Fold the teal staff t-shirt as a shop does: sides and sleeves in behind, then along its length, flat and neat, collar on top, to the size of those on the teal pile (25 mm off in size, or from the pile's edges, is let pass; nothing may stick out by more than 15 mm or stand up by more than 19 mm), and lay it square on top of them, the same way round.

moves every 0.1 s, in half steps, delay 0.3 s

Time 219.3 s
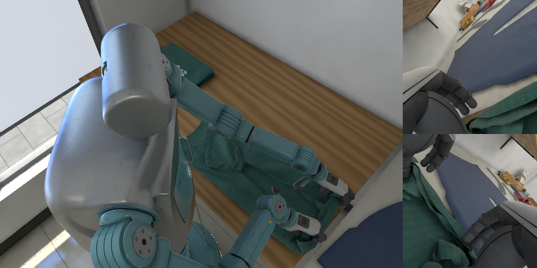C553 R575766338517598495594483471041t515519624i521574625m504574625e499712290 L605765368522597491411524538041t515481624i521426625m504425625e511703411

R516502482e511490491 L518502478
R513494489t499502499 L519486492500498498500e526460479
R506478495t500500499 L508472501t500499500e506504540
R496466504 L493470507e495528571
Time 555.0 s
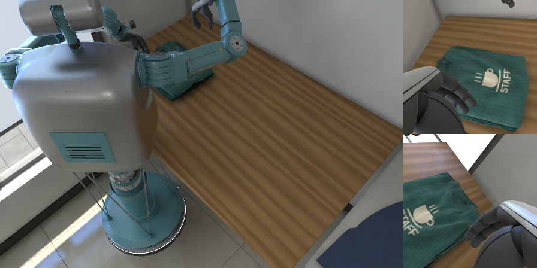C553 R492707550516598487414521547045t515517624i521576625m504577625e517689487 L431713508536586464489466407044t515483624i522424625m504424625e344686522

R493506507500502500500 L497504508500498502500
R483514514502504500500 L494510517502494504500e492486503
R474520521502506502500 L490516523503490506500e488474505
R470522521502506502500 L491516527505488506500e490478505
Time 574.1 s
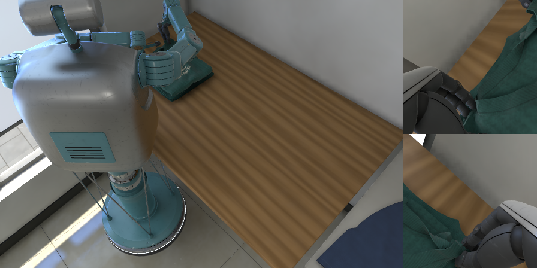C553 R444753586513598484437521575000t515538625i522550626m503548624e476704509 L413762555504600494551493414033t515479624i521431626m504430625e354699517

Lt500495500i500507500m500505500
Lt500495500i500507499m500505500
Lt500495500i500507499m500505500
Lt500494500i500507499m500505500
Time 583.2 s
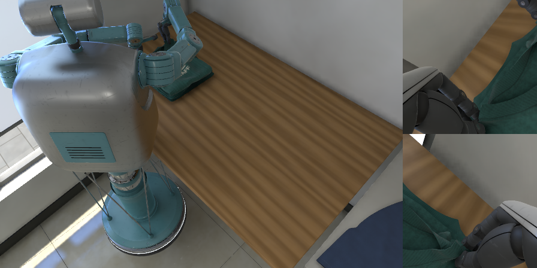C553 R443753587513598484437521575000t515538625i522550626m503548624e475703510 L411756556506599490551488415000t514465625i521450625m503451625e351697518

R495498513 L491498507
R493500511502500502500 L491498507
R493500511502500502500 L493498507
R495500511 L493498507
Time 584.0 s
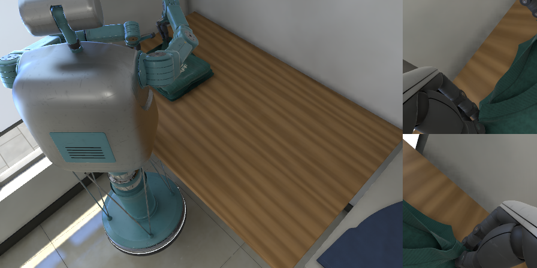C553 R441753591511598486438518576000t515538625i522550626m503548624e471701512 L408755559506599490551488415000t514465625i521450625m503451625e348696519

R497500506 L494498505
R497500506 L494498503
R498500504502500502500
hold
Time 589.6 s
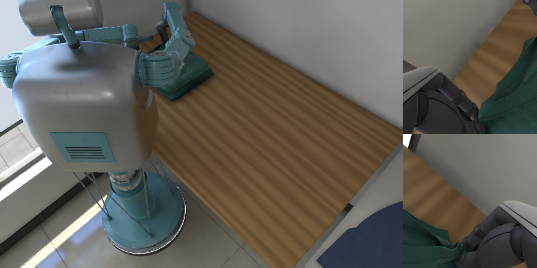C553 R439758594507599492437511577000t515538625i522550626m503548624e469703512 L405759561506599491551490415000t514465625i521450625m503451625e347698518

R497502506509500505500t501481499i502521499m499521501 L496500504504500504500t499516500i497478500m501483500
R496502504507500505500t501479500i501521499m500516501 L496500504504500504500t499519501i498479499m500485500
R494500505507500507500t500490500i500509499m500506500 L496500504506500503500t500509501i498491499m500493500
R496500504509500507500t500498500i500502500 L496500504506500503500t500502500m500497500
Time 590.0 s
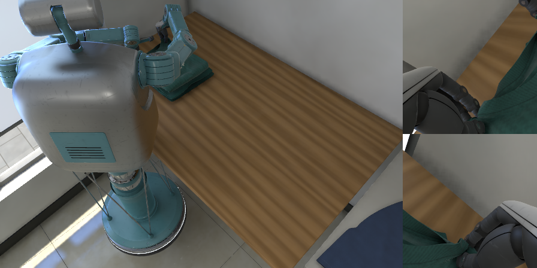C553 R438758595502600498437503578021t515530624i521565626m504567625e471706510 L405759562503600495551495414021t516471624i522436626m504434625e348699518

R498500504509500505500 L498500504506500503500i499501500e502492504
R498498504507500505500 L498500504506500503500
R496500504507502505500 L496500504504500504500
R496500504509500505500 L497498506504500504500
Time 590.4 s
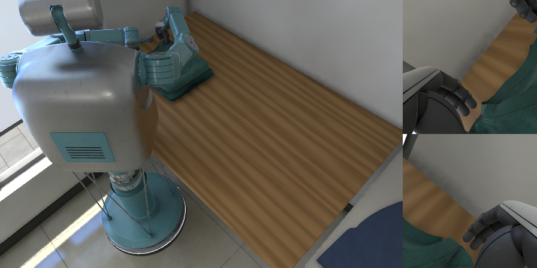C553 R437758596497600504437496577038t515521624i521573625m504573625e473708508 L404759563500600500551500414038t515479624i521427625m504427625e348698518

R496502504507500505500 L495498507504500502500
R497500508 L494500505
R493502509502500502500 L492500505
R495500511502500502500 L491500507502500502500
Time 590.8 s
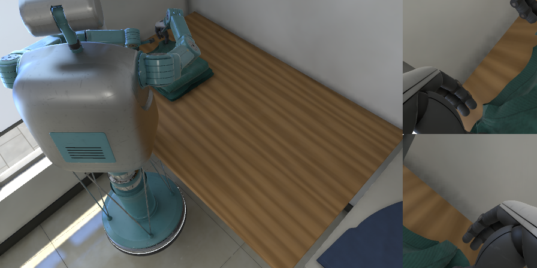C553 R437758597494600508437490577037t515521624i521573625m504573625e474710507 L403759564498600503551503414037t515479624i521427625m504428625e349697519

R497500510502500502500 L491500507
R497498508502500502500 L492498505
R496490504502500502500 L496488502
R500480500 L500478500
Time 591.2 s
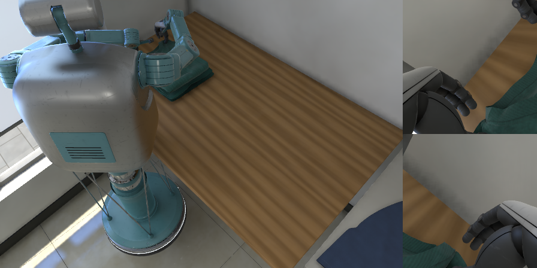C553 R436758599492599510438488577037t515521624i521573625m504573625e472709508 L402759565498600504551505414037t515479624i521427625m504428625e347697519

R502474498e516490500 L500474500
R502474498 L500474500
R502472500 L500472502
R502474498 L500474500
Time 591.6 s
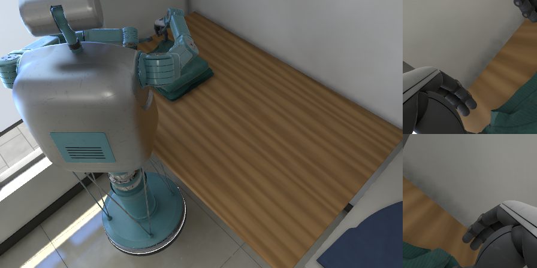C553 R435755600491599511438486577037t515521624i521573625m504573625e473708508 L401756566498600504551505414037t515479624i521427625m504428625e346696520

R502472498 L500474500
R504472496 L500474498
R515472489498498498500 L500476498498506500500
R526476477496494496500 L499478494496514498500
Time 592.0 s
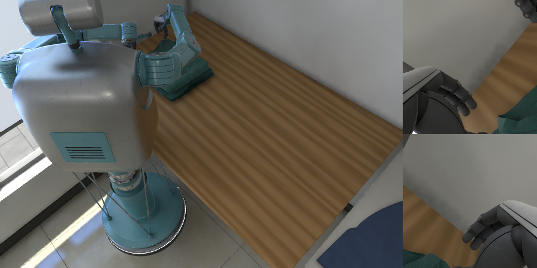C553 R435750599491599511438486577037t515521624i521573625m504573625e475707508 L401751566498600504551505414037t515479624i521427625m504428625e346693520

R537474468495492494500 L501478492496520498500
R543470464493490495500 L501476490494522497500
R548464459493490495500 L501474490494526497500
R552460455491490495500 L501470490492528497500e466476505
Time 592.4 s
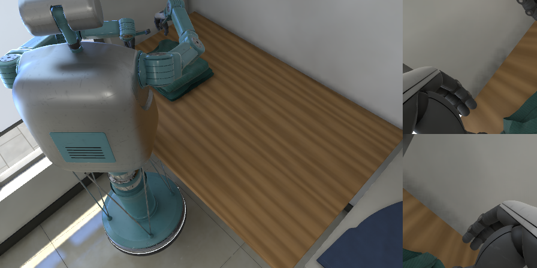C553 R440744595493599509435489575037t515521624i521573625m504573625e481706507 L401745565498600503544503410037t515479624i521427625m504428625e342691521

R557458448491488493500 L501468486492530497500
R561456446491488491500 L503466486492532497500
R565454445491486491500 L501464486489534495500
R565452443489486493500 L501462486489534495500
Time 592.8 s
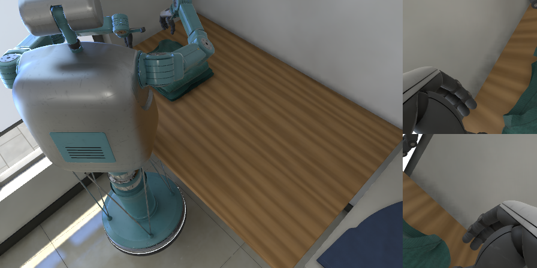C553 R450737587497600504430495571037t515521624i521573625m504573625e492704503 L401740563501600498528498404037t515479624i521427625m504428625e336687522

R565452443489486493500 L501462486489534495500
R565452443489488491500 L503464486490536497500
R565452443489488491500 L503464486490534497500
R563454446491488493500 L503464486491534495500
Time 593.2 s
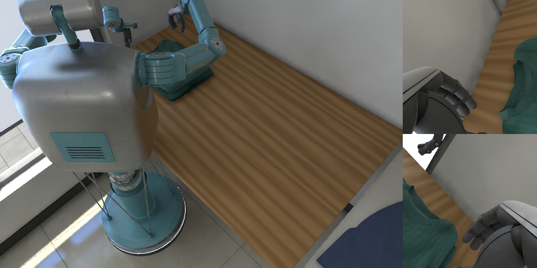C553 R465726574503600497423504564037t515521624i521573625m504573625e502700498 L402732559502599490501490400037t515479624i521427625m504428625e329683522

R559456448491488493500 L501466488491532495500e478482498
R555458450491488493500 L501470488492530497500e484482500
R552464457491488493500 L501472490492526497500
R546468461491490493500 L503476490494524497500
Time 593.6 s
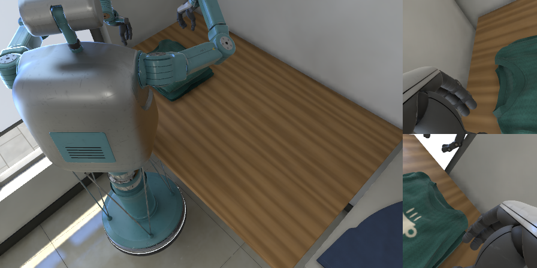C553 R478716562510599492418513556037t515521624i521573625m504573625e510695493 L402724556502599483476484404037t515479624i521427625m504428625e324680522

R539470466493492495500 L501478492494520497500
R531476471496494496500 L501482492496516498500
R520486482 L500488496498510498500
R507494493498498498500
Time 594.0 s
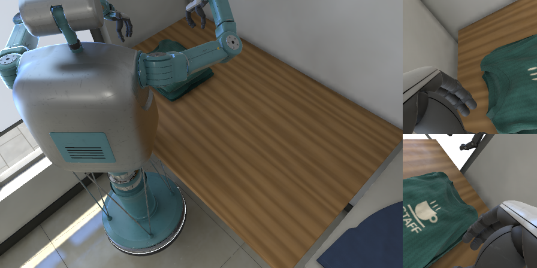C553 R487710555515598488415519550037t515521624i521573625m504573625e515690489 L403720554501598479461481410037t515479624i521427625m504428625e322678522

R500500500
hold
hold
R498508498502500502500 L513508491t500501500i501499500m500498500
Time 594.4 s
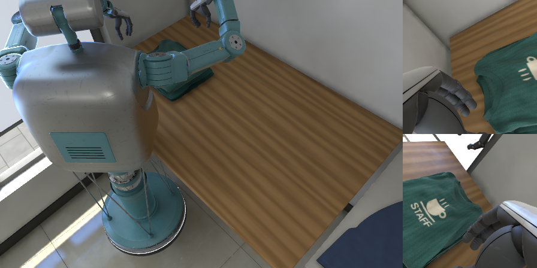C553 R491707551517598487414521547037t515521624i521573625m504573625e516689488 L402717553500597477455480413037t515479624i521427625m504428625e321677522

R496518496502500504500 L524514482502498500500
R496526496503498506500 L534520475506498499500
R494530497503498506500 L537522470506498497500t500501500
R491534495505498506500 L543526468506498495500
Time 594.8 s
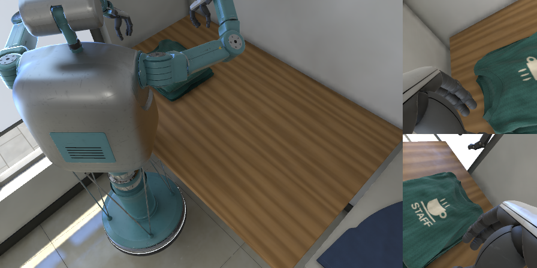C553 R490708551516598488414520547037t515521624i521573625m504573625e516690487 L404718552501597477455480413038t515479624i521427625m504427625e323678522

R491538493505498508500 L547526465508498495500
R491540493505498508500 L552528461508498497500
R489542493505496508500e512516475 L556530456508498497500e542512502
R489544493507496507500 L556532456510498495500
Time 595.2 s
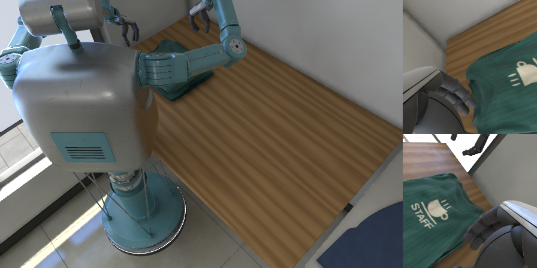C553 R489715550512599490413515547037t515521624i521573625m504573625e518694483 L412723546503598482457485411039t515480624i522426625m504426625e328681523

R491544493507498509500 L558532456510498495500
R489544493505498510500 L558534456510498495500
R489546493505496510500 L558534456510498495500
R489546493505496508500 L558532456508498495500
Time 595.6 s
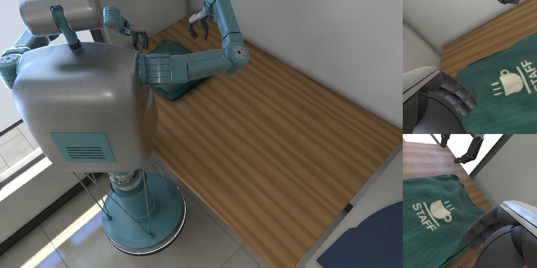C553 R486724549507600494411509545037t515521624i521573625m504573625e520698478 L424729537506599488457492410039t515480624i522426625m504426625e338685523

R491544493505498508500 L556532456508498497500
R491540493505498508500 L552530461508498497500
R491538493505496508500 L551530463508498495500
R491534495505496508500 L545526466508498495500e546538475
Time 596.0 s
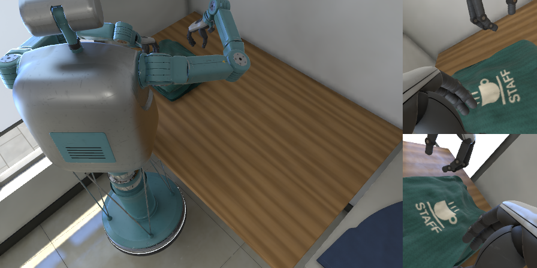C553 R484734548500600498410501543037t515521624i521573625m504573625e520702474 L437737527509599495459499409039t515480624i522426625m504426625e350690521

R491532495505498506500 L541522468508498497500e539548470
R494528497505500506500 L536520472506500497500e533548471
R494524497 L528518479504500498500e528534477
R496522498502498502500 L517518488e515524485
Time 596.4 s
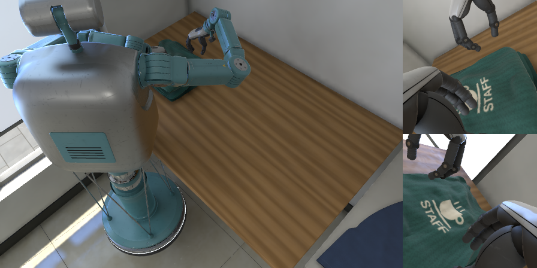C553 R482741547495600501409495541037t515521624i521573625m504573625e520705470 L446742521511599500460504408039t515480624i522426625m504426625e360697516

R498522498 L506520495e505524485
R500526500 L500526498e496530484
R500530500 L500532500e497530486
R500534500 L500536502e496534484
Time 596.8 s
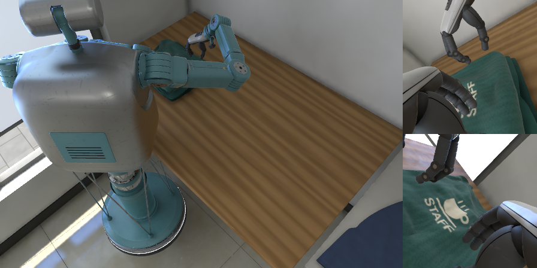C553 R481746546493600503409492540037t515521624i521573625m504573625e520707469 L451746517512599502460507408039t515480624i522426625m504426625e364704512

R500536500 L500536502e496538480
R500536500 L498534500e496532480
R500534500 L500532498e496530482
R500528500 L500528498e496528482
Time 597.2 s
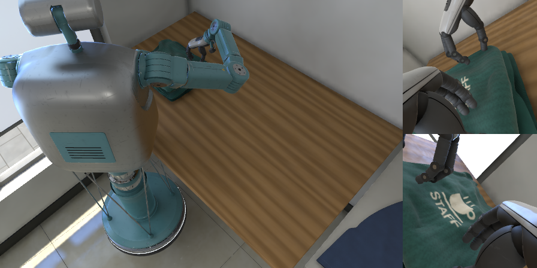C553 R481753546493600503409492540037t515521624i521573625m504573625e519710468 L451753518512599502460507408039t515480624i522426625m504426625e363711508

R500522500 L500524500e498524484
R502512498 L500514500
R504508498 L502506498
Rt500500501 L502504496
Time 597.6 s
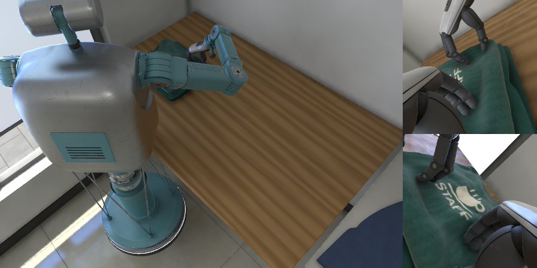C553 R481759546493600503409492540037t515521624i521573625m504573625e517712468 L451759517512599502460507408039t515480624i522426625m504426625e362716505

R504504498 L501504494i499499501
R506502495 L503504492
R508502495 L503502492t500501501m500500501
R506504497m500499500 L503502494
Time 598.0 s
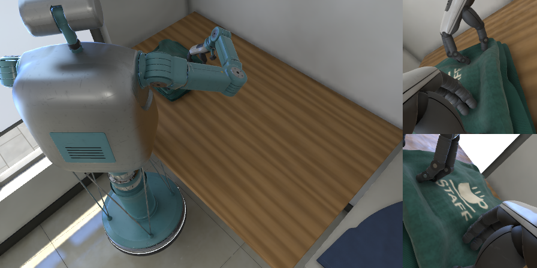C553 R481760546493600503409492540036t515522624i521573625m504573625e517712467 L451760517512599502460507408039t515480624i522426625m504426625e362717504

R506504497 L503502494i500501500
L503504494
R506502497t500498500i500499500
hold
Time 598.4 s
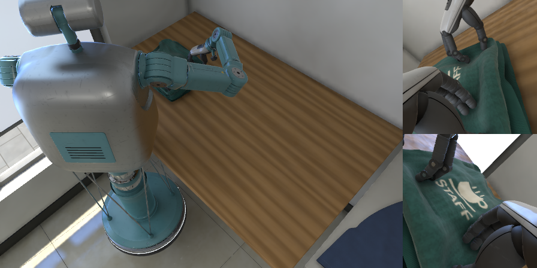C553 R482760545493600503409492540035t515523625i521573625m504573625e518712467 L452760516512599502460507408040t515480625i521425626m504425626e363717503

Rt500497500 Lt501502500
Li501501499m499501499
hold
Rt500496500
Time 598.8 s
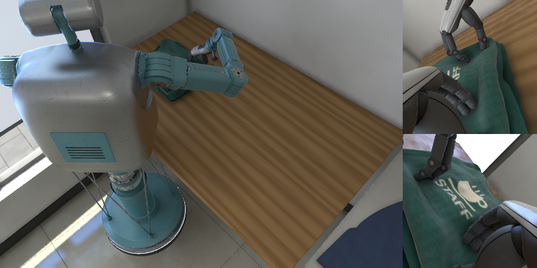C553 R483760545493600503409492540035t515522624i521572625m504572625e518712466 L452761515512599502460507408039t515480625i521427625m504426625e363718503

Rt500495500i500501500m500501500 Lt500504500i500499500m500499500
R502500500t500488500i500508501m501508501 L500498498t501509499i500494500m500495500
R502496500t500488499i499509500m501509500 L502494498t501509499i500493500m501494500
R502492500t500488500i500507500m500509500 L502492498t501508499i500493500m501494500
R502490500t500492500i500504500 L502490498t500505500
R502490498i500502500m499500500 L502490498i500500501
R502490498t500505500i500498500 L502490498t500501500m500498500
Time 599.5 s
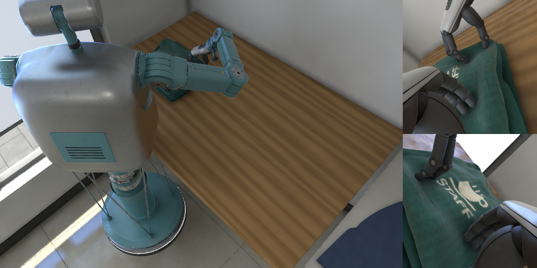C553 R483760545493600503409493540051t515514624i521579626m505579626e518711466 L452760515512599502460507408051t515487624i521421625m504421625e364717503

R502480500t501518499i500491499m500495499 L502482498t500490500i499505500m500502500
R500468500t502529495i500483497m500492498 L500470500t501480498i499510498m500506499
R500460500t500501500i500501500m500499500 L500460500t502472495i499516497m500510498
R500460500t499491501 L500458500t500504500i500497500m500500501
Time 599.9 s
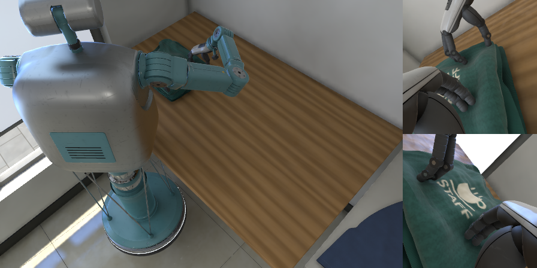C553 R484758544493600503409493540055t515511624i521580626m504581625e519710466 L453758514512599502460507408056t515490624i521420626m504418625e364717504

R500460500 L500460500t499513502m500497501
R500460500 L500460500
R502462502498502498500 L496464498498496498500e502476516
R504468504496502496500 L488470497494494497500e492470523
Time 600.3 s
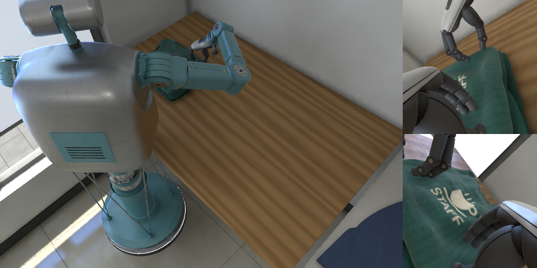C553 R484750544493600503409492540045t515518624i521577625m504578625e521707466 L452750514512599502460507408033t516474622i521428624m504424625e365714505

R507466505495502494500 L480472498487492495500e484468526
R507462507495502494500 L476468496485490495500e480470526
R509454507495504492500 L471460495483490494500e478468526
R509452507493504491500 L471456493481488494500e476468526
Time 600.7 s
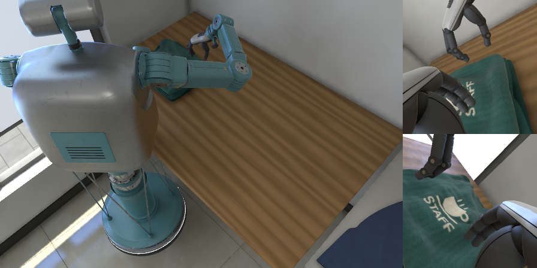C553 R485741545496600501409495542050t515515624i521579625m504579625e521704468 L450742513515599498464504407050t515486624i521421625m504421625e364709509

R511446509493504489500 L467454495479486492500e472460527
R511444509493504491500 L467454493479486492500e469454529
R511442509493504491500 L465452493479486492500e465448530
R511444509493504489500 L465452493477486492500e464448528
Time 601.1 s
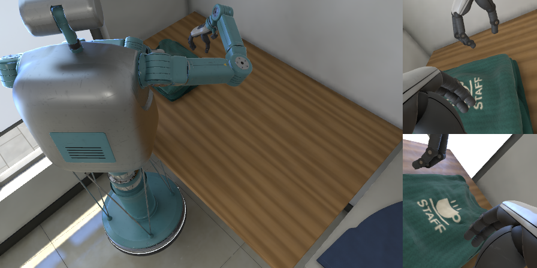C553 R487731546502600497410503544050t515515624i521579625m504579625e521700473 L445733512521597487472493404050t515486624i521421625m504421625e359702514

R511444509493504489500 L465452493477488492500e466450521
R511446509493502491500 L467454493479488494500e464456518
R511450507495502490500 L471458493481488494500e469470511
R509456507495504490500 L473462493483490494500
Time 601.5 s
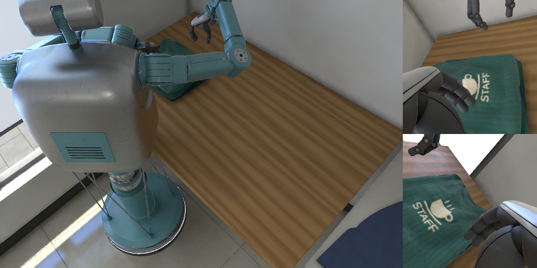C553 R489721548508599493412511546050t515515624i521579625m504579625e520695479 L438724510527593476480482404050t515486624i521421625m504421625e351691520

R507462505495504492500 L475468494485492495500
R507468505495502494500 L480474496487492495500e482488504
R504480504 L488484499492494497500e484486506
L496492498
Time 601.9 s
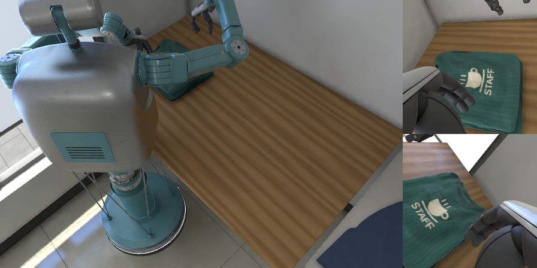C553 R492710549515598488414519548050t515515624i521579625m504579625e518690485 L432715508535588466487469406050t515486624i521421625m504421625e345687522

hold
hold
hold
Rt502501500i500502500
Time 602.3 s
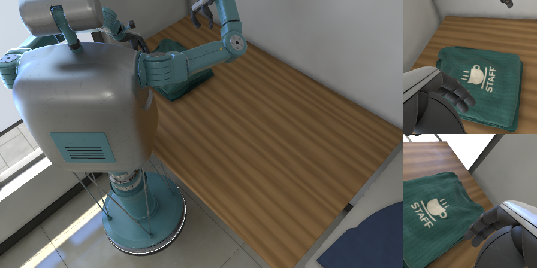C553 R492707550516598487414521547050t515515624i521579625m504579625e517689487 L431712508537586464489466407050t515486624i521421625m504421625e343686522

Rt523511500i501512500m500509502
Rt547534490i503534494m500528502
Rt552556473i504550482m500551494
Rt530569457i504547477m501561478
Rt497562457i503532478m501546476
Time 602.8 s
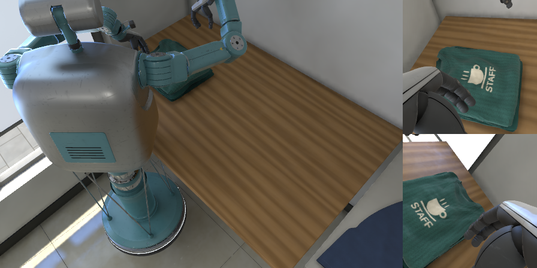C553 R492707550516598487414521547051t527519625i521586626m504584626e517689487 L431713508537586464489466407050t515486624i521421625m504421625e344686522

Rt486539471i502515486
Rt487518486m500509491
Rt494506496i501503496
R498504500t496502499
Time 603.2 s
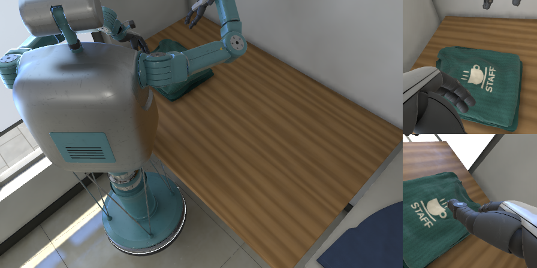C553 R492707550516598487414521547033t563598577i526641601m505650606e517689486 L431713508537586464489466407050t515486624i521421625m504421625e344686522

R492518499504502504500t497501501i500501499
R484532498507506507500
R480540496509508509500
R477546494509508511500
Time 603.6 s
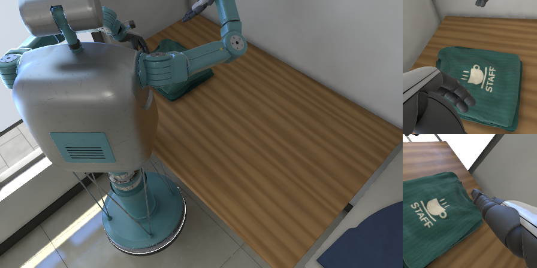C553 R492708550516598487414520548029t557604573i527643597m504653602e518690486 L431713508537586464489466407050t515486624i521421625m504421625e344686522

R475552494511508513500
R471556495511508515500
R469560495513508515500
R467564495514510517500
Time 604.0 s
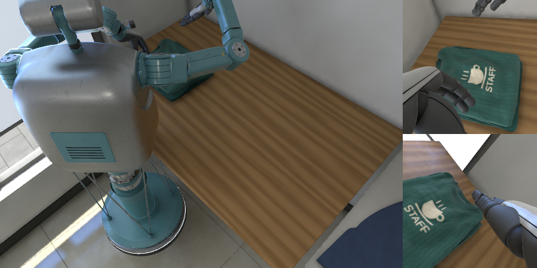C553 R486718549507600494416510554029t556604574i527643597m504653602e520696478 L431713508537586464488466407050t515486624i521421625m504421625e344686522

R467568493516512517500
R465570493516510517500
R465570493516510517500
R465570493514510517500e500526458
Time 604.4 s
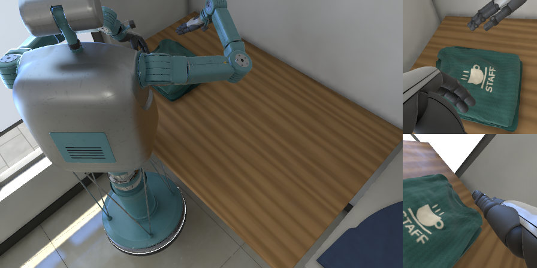C553 R479731548496600503420495560029t556604574i527643597m504653602e522702469 L431713508537586464488466407050t515486624i521421625m504421625e343686522

R467568493514510517500
R469564493514510517500
R469562495513510515500
R469558495513510513500
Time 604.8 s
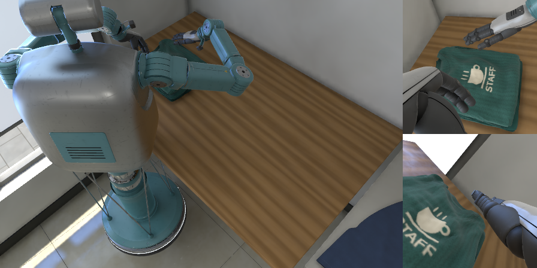C553 R473744547486598513425481564029t556604574i527643597m504653602e522708460 L431713508537586464489466407050t515486624i521421625m504421625e344686522

R471554495511508513500
R476546496511506511500
R482540498509506509500
R486532497507506507500
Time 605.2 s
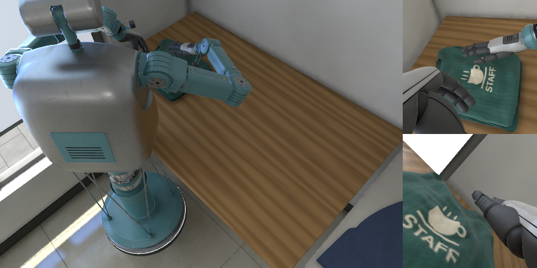C553 R465758546476594524434466567029t556604574i527643597m504653602e519716454 L431713508537586464489466407050t515486624i521421625m504421625e344686522

hold
hold
R500500500
hold
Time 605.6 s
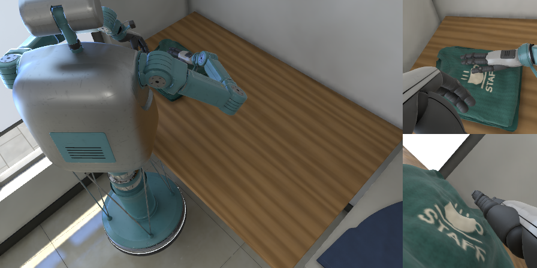C553 R462764546472591530438460567029t556604574i527643597m504653602e516721451 L431713508537586464489466407050t515486624i521421625m504421625e344686522

hold
R500504500
R500510500
R500518500
R502522500
R502524500
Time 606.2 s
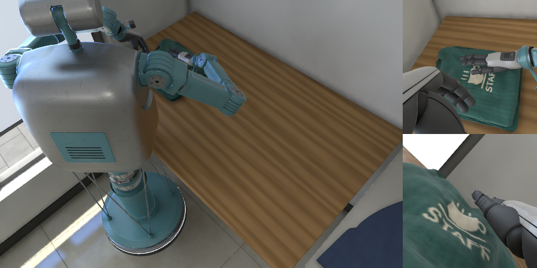C553 R462765546472591530438459567029t556604574i527643597m504653602e515721451 L431713508537586464489466407050t515486624i521421625m504421625e344686522

R502524500
R500526500
R502526500
R502524500
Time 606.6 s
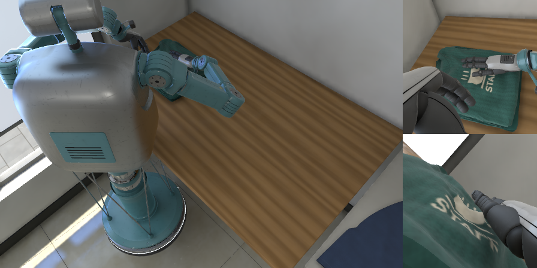C553 R462769546472591530438459567029t556604574i527643597m504653602e514723450 L431713508537586464489466407050t515486624i521421625m504421625e344686522

R502522500
R502520500
R502518500
Rt501500500
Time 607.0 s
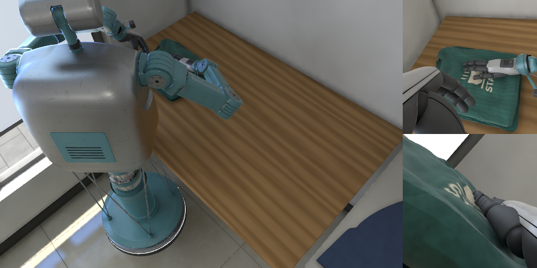C553 R463774546472591530438459567030t556604574i527643597m504653602e511726450 L431713508537586464489466407050t515486624i521421625m504421625e344686522

R500506500
hold
Rt498500501m499499502
Rt496501501
